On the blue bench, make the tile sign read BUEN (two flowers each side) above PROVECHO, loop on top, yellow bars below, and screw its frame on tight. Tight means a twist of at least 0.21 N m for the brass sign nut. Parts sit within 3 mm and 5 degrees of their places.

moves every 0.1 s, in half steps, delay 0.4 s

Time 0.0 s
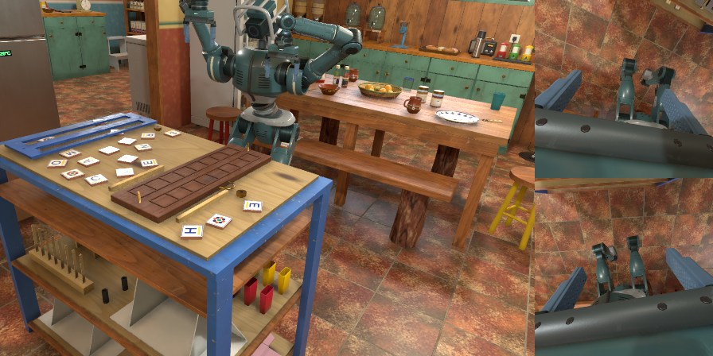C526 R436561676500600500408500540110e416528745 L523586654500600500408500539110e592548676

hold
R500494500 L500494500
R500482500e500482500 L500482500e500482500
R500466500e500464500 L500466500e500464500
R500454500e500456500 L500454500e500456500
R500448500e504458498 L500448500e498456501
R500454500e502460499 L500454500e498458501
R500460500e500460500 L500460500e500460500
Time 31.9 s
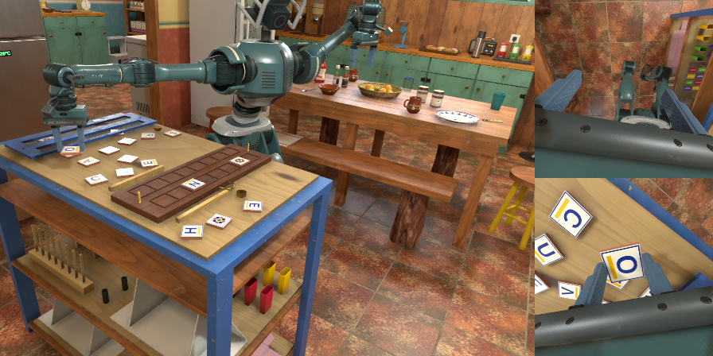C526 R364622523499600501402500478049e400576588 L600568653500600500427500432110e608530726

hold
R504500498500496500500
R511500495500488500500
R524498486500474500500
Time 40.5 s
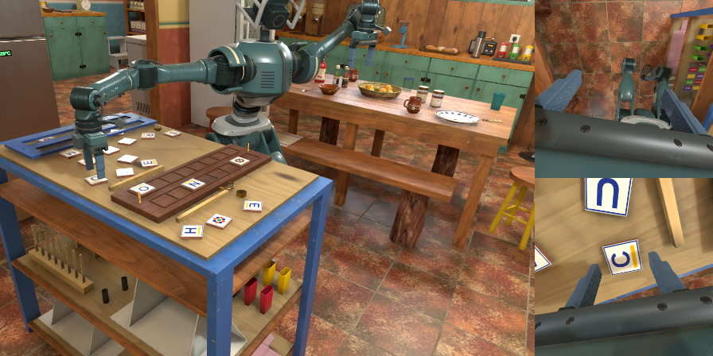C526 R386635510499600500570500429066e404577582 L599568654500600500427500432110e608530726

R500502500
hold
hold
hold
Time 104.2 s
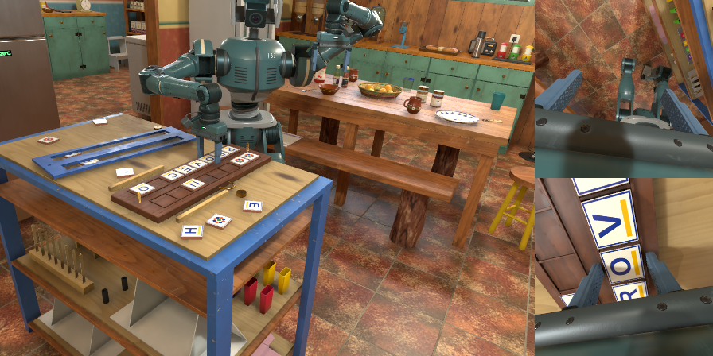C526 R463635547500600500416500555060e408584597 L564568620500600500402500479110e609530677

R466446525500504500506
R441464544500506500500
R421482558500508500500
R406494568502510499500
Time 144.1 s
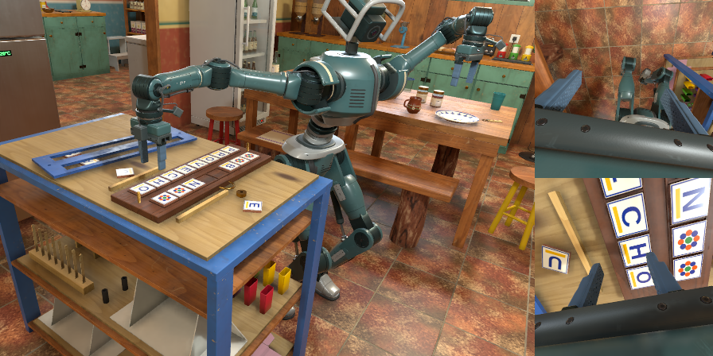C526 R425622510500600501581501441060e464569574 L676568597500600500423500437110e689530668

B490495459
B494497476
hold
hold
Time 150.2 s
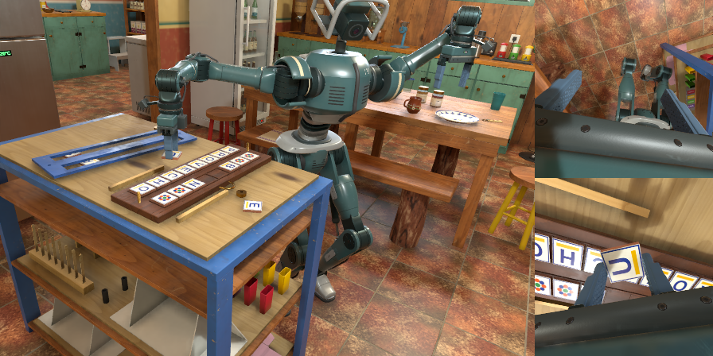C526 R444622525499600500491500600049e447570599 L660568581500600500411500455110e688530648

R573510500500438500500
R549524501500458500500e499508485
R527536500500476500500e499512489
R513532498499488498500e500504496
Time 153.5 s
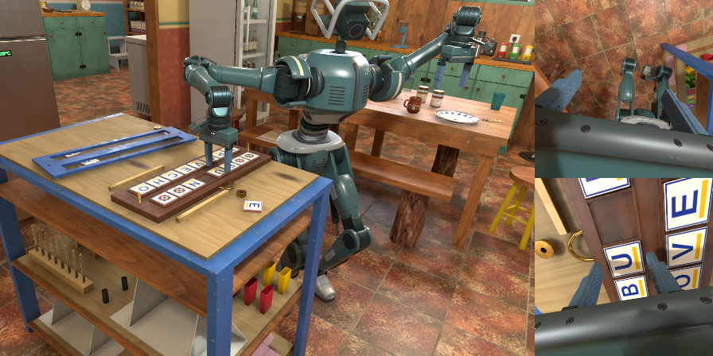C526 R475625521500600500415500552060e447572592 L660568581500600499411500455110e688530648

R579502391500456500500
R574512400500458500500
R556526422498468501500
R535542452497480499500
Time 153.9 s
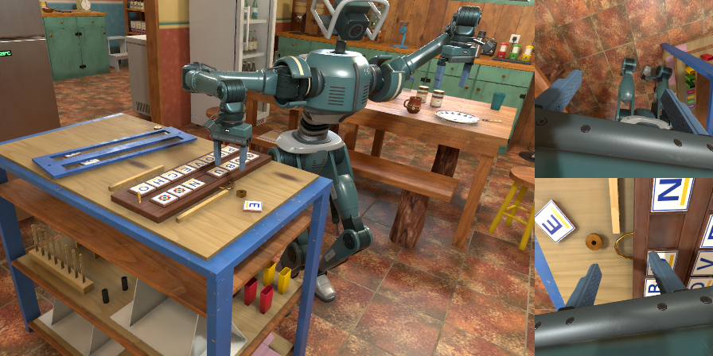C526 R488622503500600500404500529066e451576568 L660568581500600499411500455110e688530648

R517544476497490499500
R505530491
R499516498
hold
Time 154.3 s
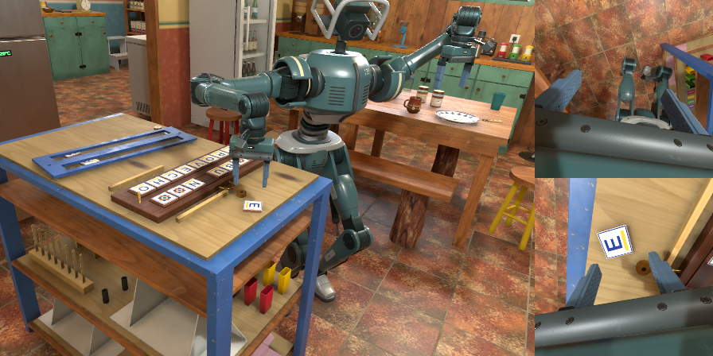C526 R500628486500600501400500505066e461579549 L660568581500600500411500455110e688530648

R498502501500500500500
hold
hold
R500510500
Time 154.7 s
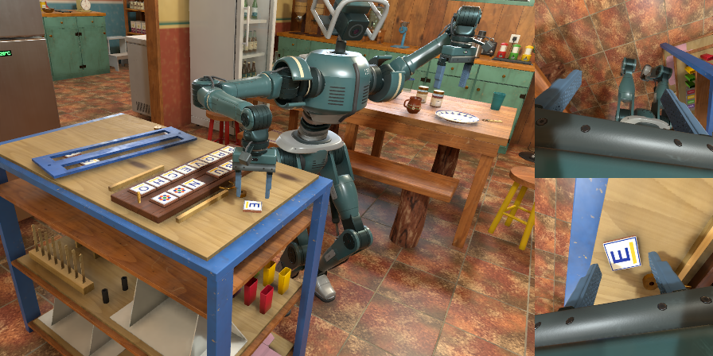C526 R501632485500600500400500503066e462580549 L660568581500600500411500455110e688530648

R502520499501500502500
R502528499
R502532499
R502524499
R502514499500500500474
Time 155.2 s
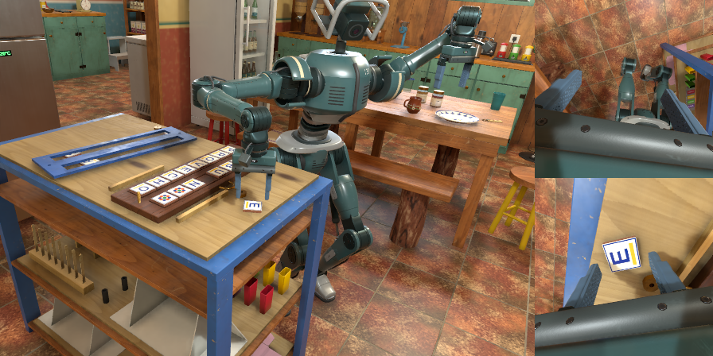C526 R501634485500600500400500503066e462580548 L660568581500600500411500455110e688530648

hold
R500502500
hold
hold
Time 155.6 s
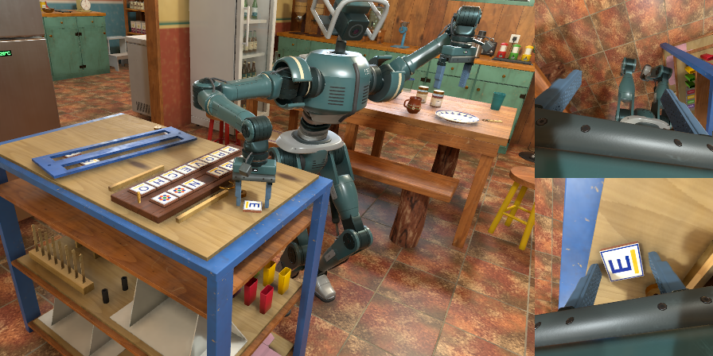C526 R501639485499600501400499503065e463581548 L660568581500600500411500455110e688530648

hold
R500498500
R500490500
R498476501
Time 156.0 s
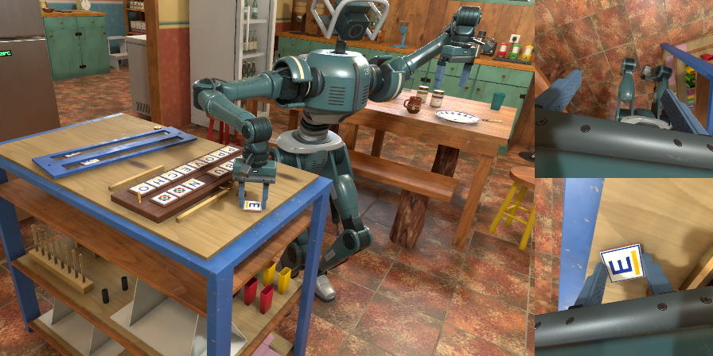C526 R501640485499600501400499503049e463581548 L660568581500600500411500455110e688530648

R488454508500504500500
R476436518500510500500
R450434540500522500500
R426444558500532500500
R408466571502540499500
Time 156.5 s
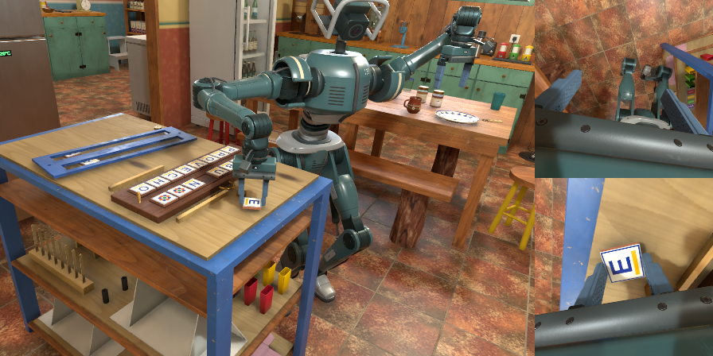C526 R500634485499600500400499505049e462580549 L660568581500600500411500455110e688530648

R400488577502546499500e456484601
R402502574500544500500e465492601
R418510564500536500500
R442526546500526500500
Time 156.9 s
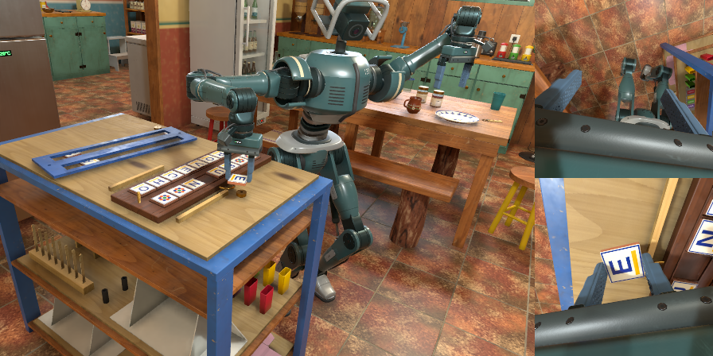C526 R482622499500600500405499532049e453575564 L660568581500600500411500455110e688530648

R467538525501516502500
R485532510
R495520503
hold
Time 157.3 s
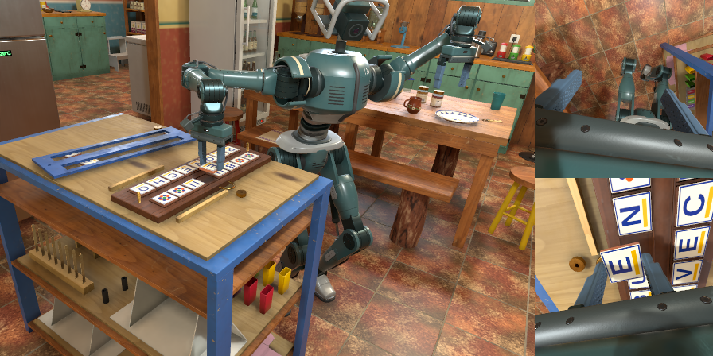C526 R467626512500600500416500554049e448573583 L660568581500600500411500455110e688530648

R502502499
hold
hold
R500506500
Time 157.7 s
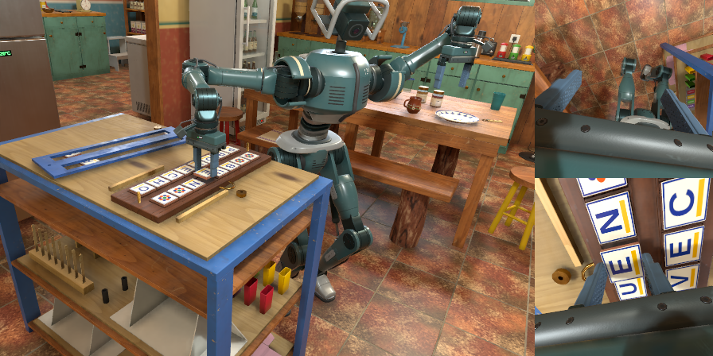C526 R466630513499600500417499555049e447573585 L660568581500600500411500455110e688530648

R501510502502500499500
R503512501
R502512499
R500510500
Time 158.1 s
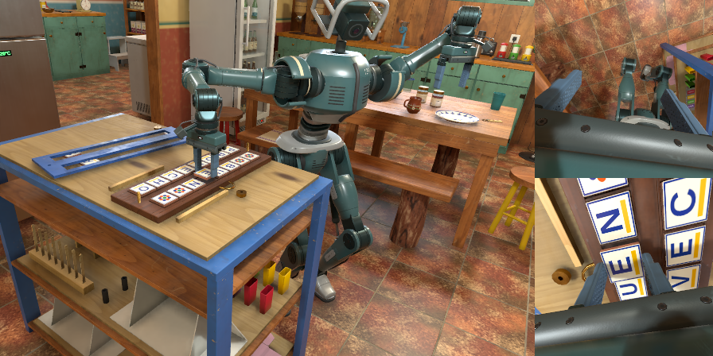C526 R466631513499600500417499555049e447573585 L660568581500600500411500455110e688530648

R500508500
R500506500
R500504500
hold
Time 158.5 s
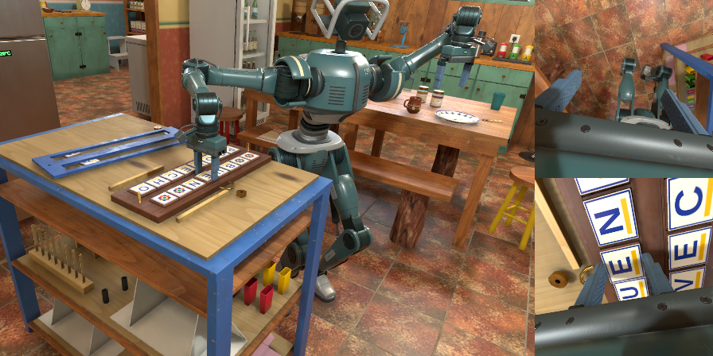C526 R466633513500600501417499555049e447573584 L660568581500600500411500455110e688530648

hold
R500502500500500500511
hold
hold
hold
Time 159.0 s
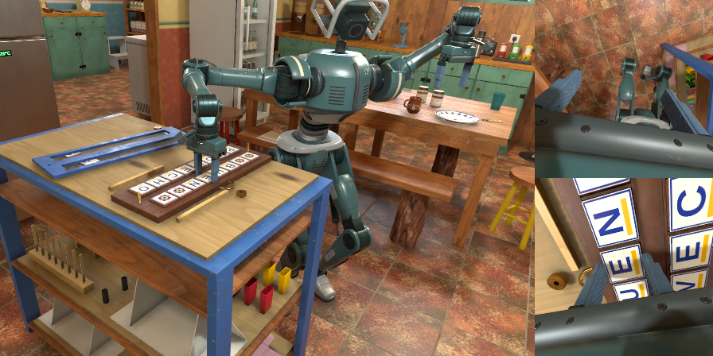C526 R466634513500600501417499555050e447573584 L660568581500600500411500455110e688530648

R498496501
R498486501
R496468502500504500500
R492448506500512500500
R478448515500526500500
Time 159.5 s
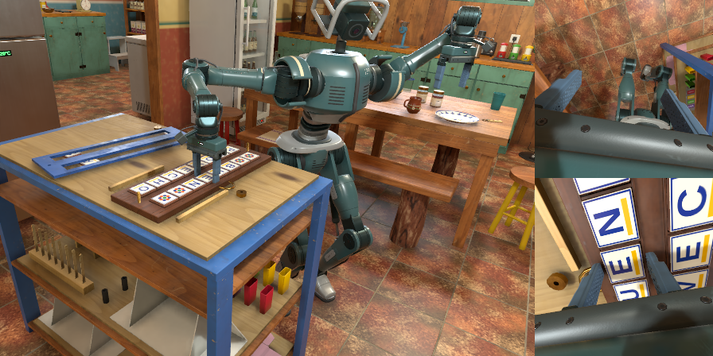C526 R466634513499600501416499555060e447573584 L660568581500600500411500455110e688530648

R461466525500544500500e497502530
R448482534502560499500e497500544
R439494540501572497500e498496547
R435500545500576500500e499498549
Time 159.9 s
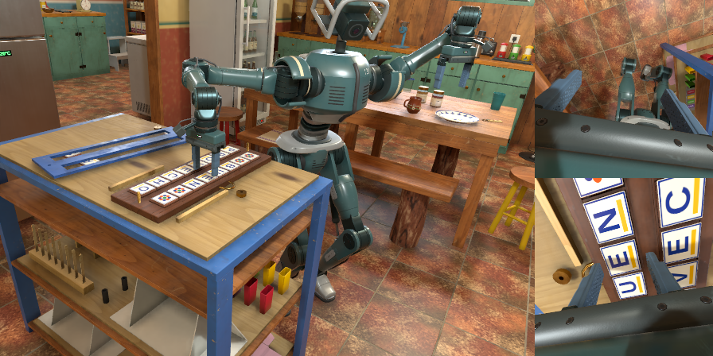C526 R465626514499600501420499561060e447572587 L660568581500600500411500455110e688530648

R435502545500576500500
R433500546500578500500
R435500545502578499500
R434500543500578500500e505498538
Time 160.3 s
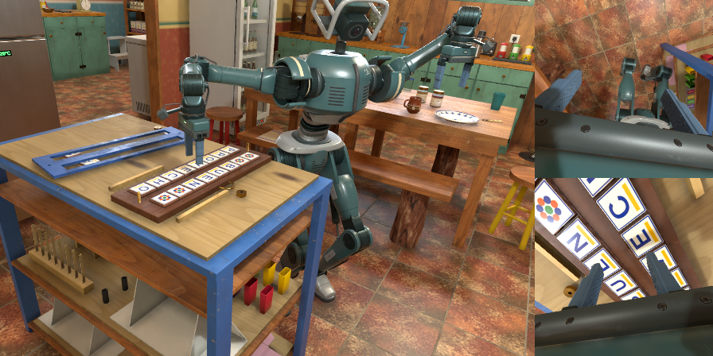C526 R453622522501600501458500591060e447572597 L660568581500600499411500455110e688530648

R432500544501578502500e505502533
R433500546501576502500
R435502545500576500500
R434502543500578500500
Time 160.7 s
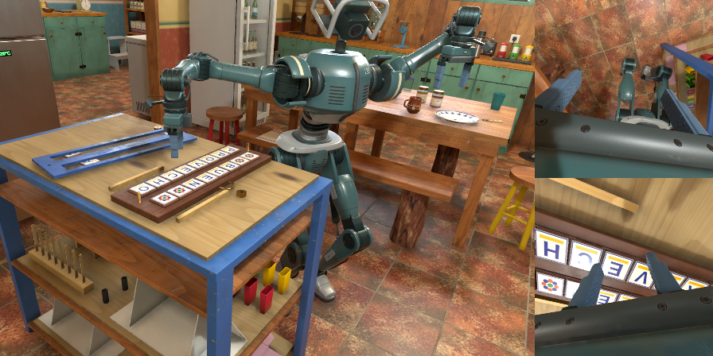C526 R438622532501600500516499599060e448570607 L660568581500600500411500455110e688530648

R434500543502578499500e505494515
R435500545502576499500e503498510
R435500545501576502500e503498512
R432500544501578502500e500502504
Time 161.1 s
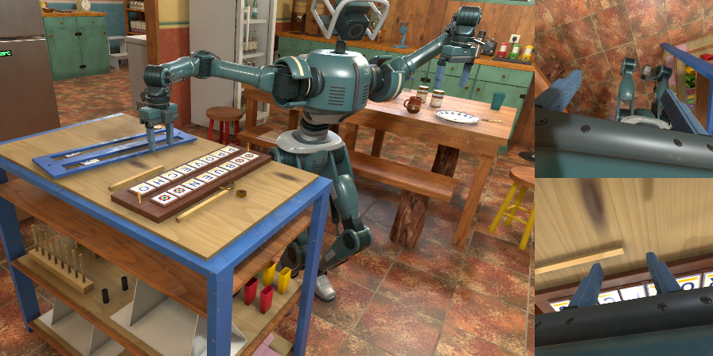C526 R422622543501600500574500567060e449569613 L660568581500600499411500455110e688530648

R432500544500578500500
R434502543500576500500
R435502545501576502500
R438502541501574502500
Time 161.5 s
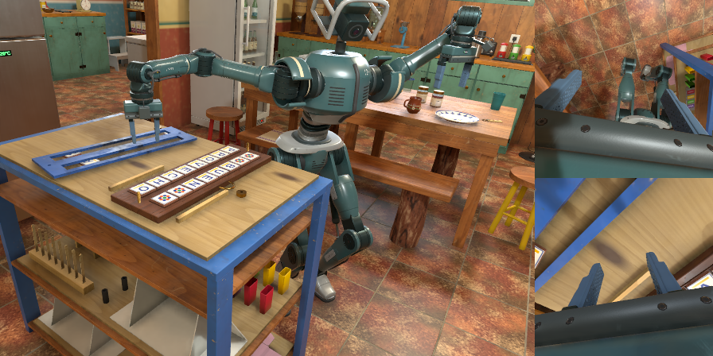C526 R409622552501600500598499521060e449569614 L660568581500600499411500455110e688530648

R443508539502566499500
R457520530502550499500
R473536517501532502500
R486538509501516502500e499522498
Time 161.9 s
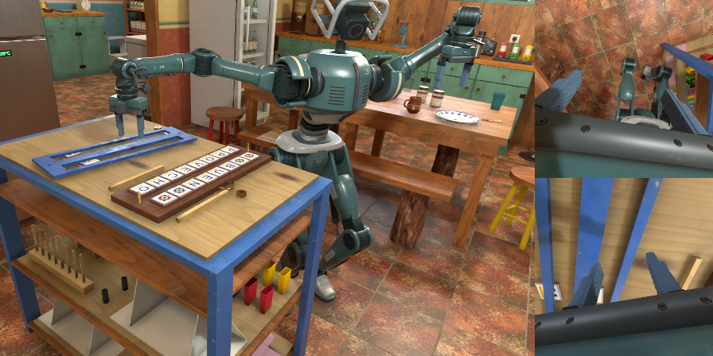C526 R393623563500600500590500456060e449568612 L660568581500600500411500455110e688530648

R495528503e500520500
R499514498
R500504500
hold
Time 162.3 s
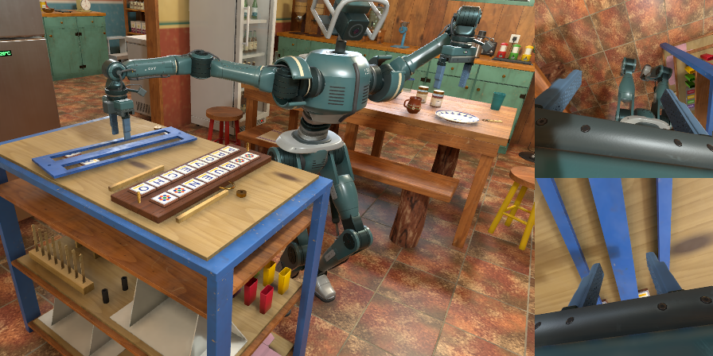C526 R386628568501600500575500434060e448572609 L660568581500600500411500455110e688530648

hold
hold
R500510500
R500520500501502502500
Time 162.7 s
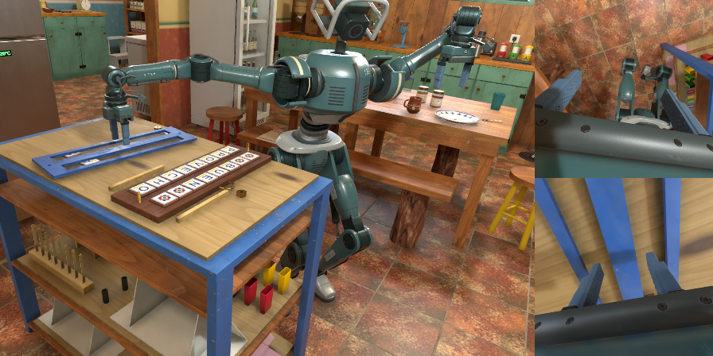C526 R386631568500600500575500433060e448573609 L660568581500600499411500455110e688531648

R500526500
R500526500501502502500
R500520500
R500512500
hold
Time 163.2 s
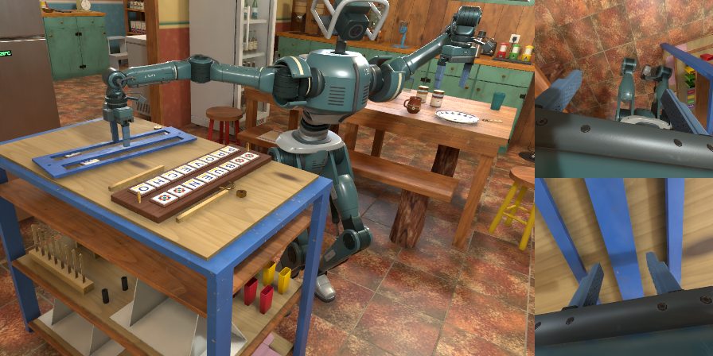C526 R386634568500600501574501433060e448574610 L660568581500600500411500455110e688531648

hold
R499500498500500500468
hold
R500500500
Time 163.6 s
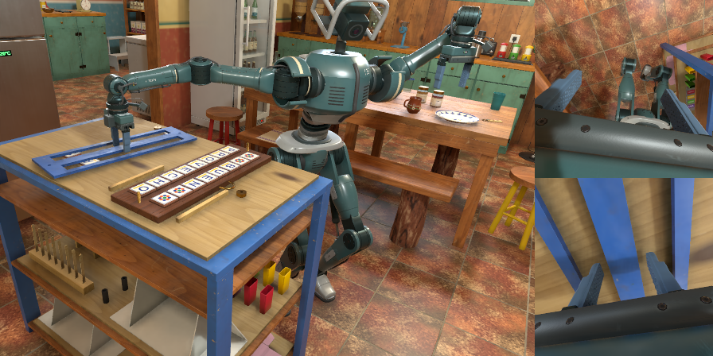C526 R386638568499600501574501432060e448576610 L660568581500600500411500455110e688531648

hold
hold
hold
R500498500
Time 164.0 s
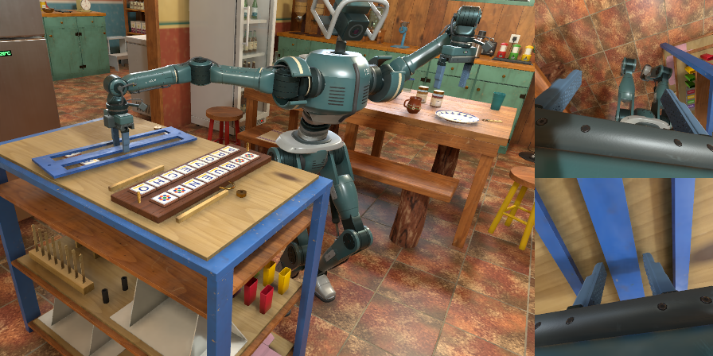C526 R386638568499600501574501432043e448576609 L660568581500600500411500455110e688531648

R500490500
R501476502
R501452502
R502434499
R509440496500498500500
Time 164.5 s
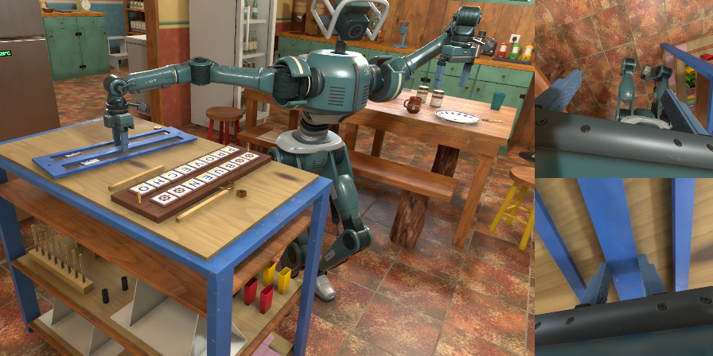C526 R386638568499600501574501432039e448575609 L660568581500600500411500455110e688531648

R517454490
R535474481500498500500e504492518
R552490470500498500500
R566498462499496498500
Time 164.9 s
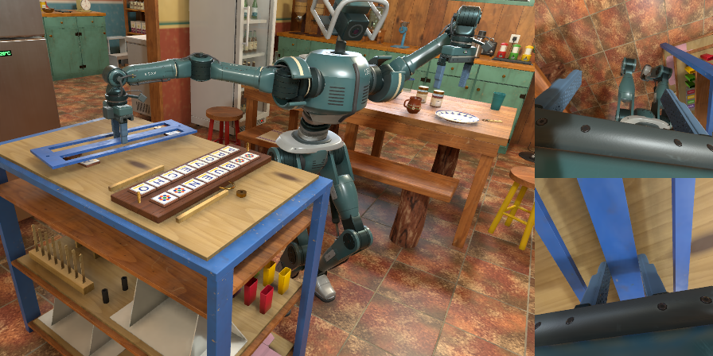C526 R386627568499600501574501432039e448569610 L660568581500600500411500455110e688530648

R572498461499494498500
R576498459
R577498456500496500500
R577500456499494498500e500498500
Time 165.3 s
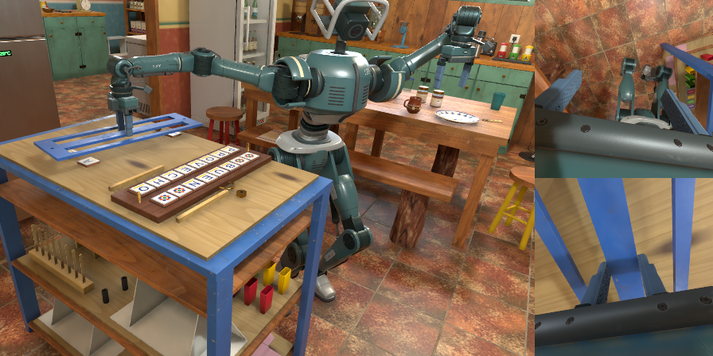C526 R395622562499600501575502434039e450567615 L660568581500600500411500455110e688531648

R575498457501494497500e499504498
R575498457
R577498456500496500500
R575498457499494498500
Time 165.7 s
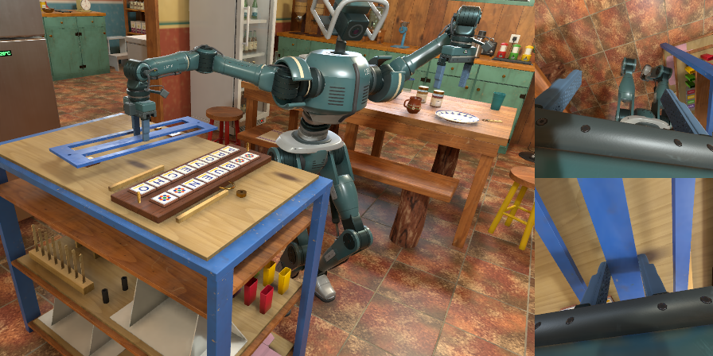C526 R412622553498600501577502436039e451566617 L660568581500600500411500455110e688531648

R575498457499494498500
R575498457499494498500e493504472
R575498457500494500500
R575498457500494500500
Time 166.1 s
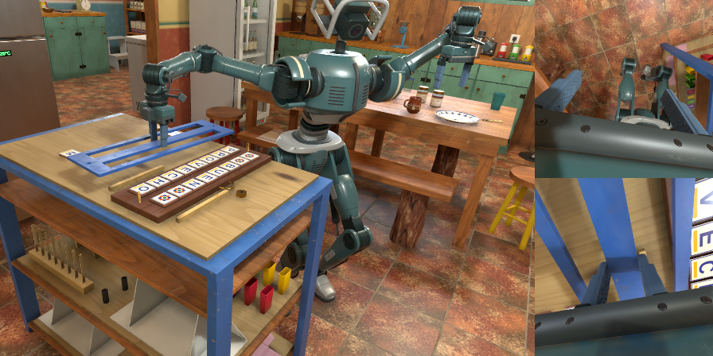C526 R428622543499600501579502439039e450565614 L660568581500600500411500455110e688530648

R576498459
R569498463501496497500
R560500467501496497500e495510458
R540504476
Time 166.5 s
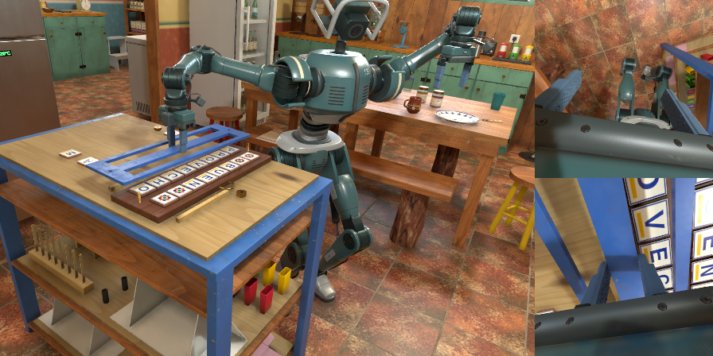C526 R445622533499600501581501442039e448565607 L660568581500600500411500455110e688530648

R523508487498498501500
R511510495
R504510498
R500506500
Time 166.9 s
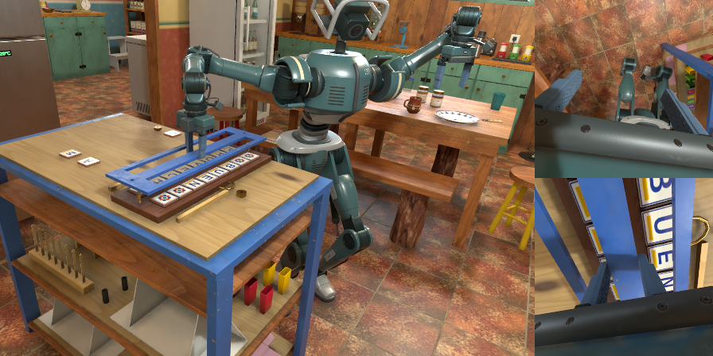C526 R459623525500600501583501444039e447566598 L660568581500600500411500455110e688531648

hold
hold
hold
R499498498
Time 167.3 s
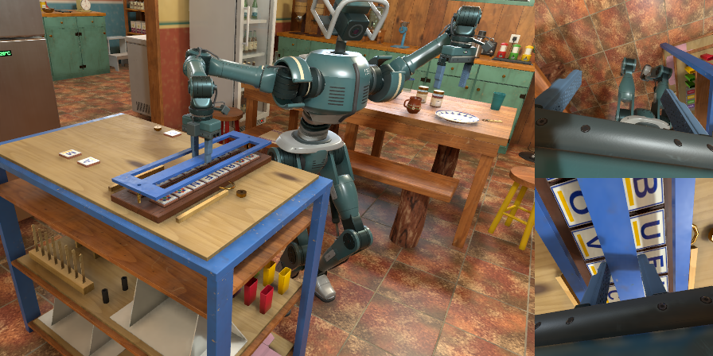C526 R461625524499600500583501445039e447566597 L660568581500600500411500455110e688530648

R496500497
R496502497
R498502496
hold
R500500500
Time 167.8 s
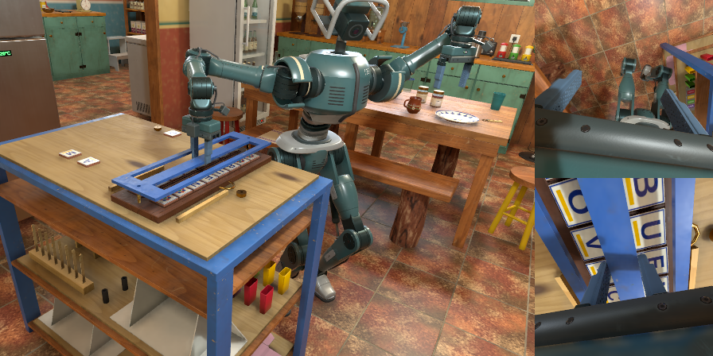C526 R460625524499600500583501445039e447566597 L660568581500600500411500455110e688530648

R500500500
hold
hold
hold
hold
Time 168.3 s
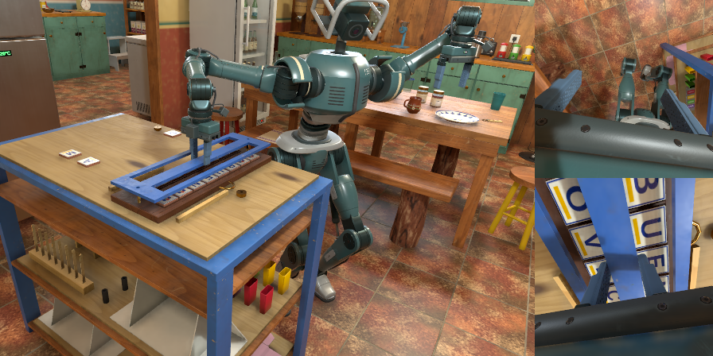C526 R460626523499600500583501445039e447566597 L660568581500600500411500455110e688530648

R500500500
R500504500
R500506500
R500508500
R500508500
R500506500
hold
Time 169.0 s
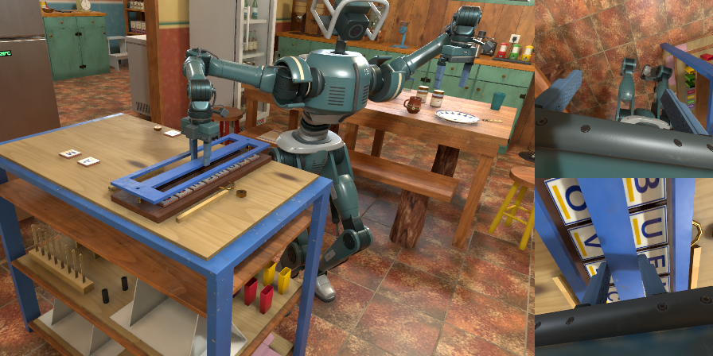C526 R460627523499600500583501445039e447566596 L660568581500600500411500455110e688530648

hold
hold
R503506501
R503512501
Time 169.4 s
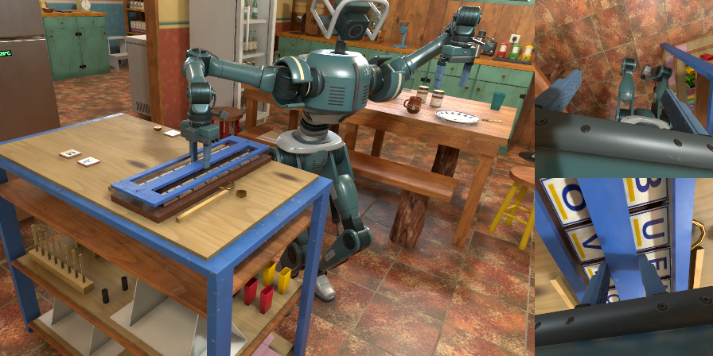C526 R460628523499600500583501445039e447566596 L660568581500600500411500455110e688530648

R500514500
R500514500
R500510500
R500506500
hold
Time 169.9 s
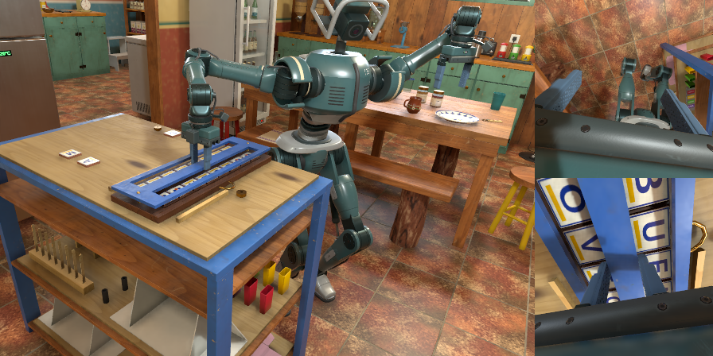C526 R460630523499600500583501445039e447566596 L660568581500600500411500455110e688530648

hold
R501502502500500500521
hold
hold
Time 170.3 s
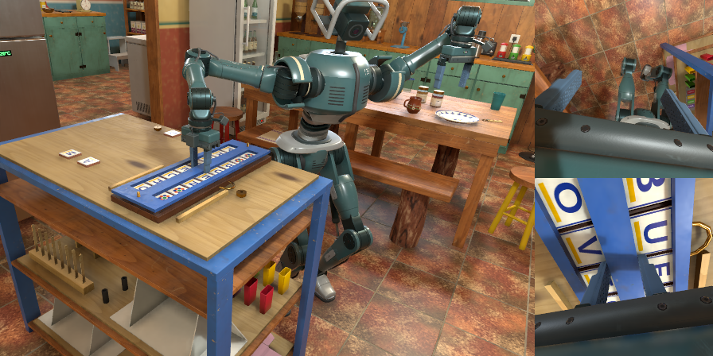C526 R460632523499600500583501445039e447566596 L660568581500600500411500455110e688530648

hold
hold
R500492500
R500482500
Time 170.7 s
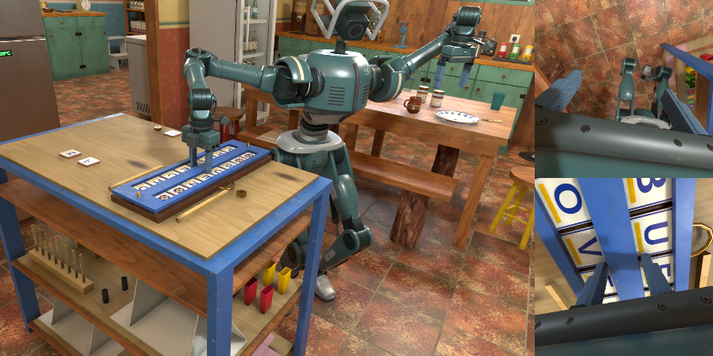C526 R460633524499600501583501445056e447566596 L660568581500600500411500455110e688530648

R500464500e499504507
R500452500
R500460500
R500476500
